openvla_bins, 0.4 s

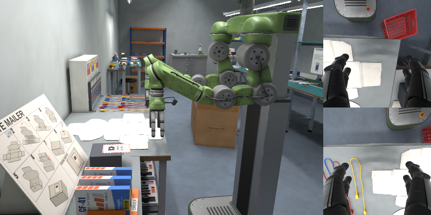R -74 -32 1644, -4 94 33, 10 33 -94, 126, tips 18 -74 147, 18 74 146, -18 74 147, -18 -74 147. L -23 97 1166, -2 98 18, 10 18 -98, 126, tips 18 74 147, 18 -74 147, -18 -74 147, -18 74 147. Base. Camera 478, 3 -97 -26

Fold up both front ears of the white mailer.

127 163 143 128 129 128 255 128 128 128 128 128 128 128 128 128 128 128 128 128 165 136 128 128 128 255 128 128 128 128 128 128 128 128 128 128 128 128 128 128 128
